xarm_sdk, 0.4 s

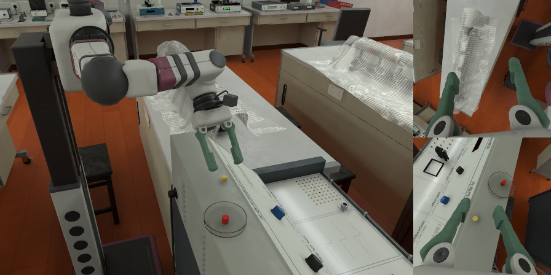R 325 -537 68, 10 -69 -72, -99 -13 -2, 48. L 253 291 337, 37 -9 -93, -80 -54 -26, 100. Camera 104 -1075 478, 27 81 -52, 95 -30 1
right.set_servo_cartesian([324.6, -536.5, 67.7, -178.7, -44.1, -83.6])
right.set_gripper_position(405)
left.set_servo_cartesian([253.4, 291.4, 336.9, -164.1, -15.5, -60.4])
left.set_gripper_position(850)

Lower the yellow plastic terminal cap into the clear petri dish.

right.set_servo_cartesian([330.4, -524.3, 64.7, -179.3, -46.2, -78.4])
left.set_servo_cartesian([253.6, 291.5, 336.8, -164.1, -15.5, -60.4])
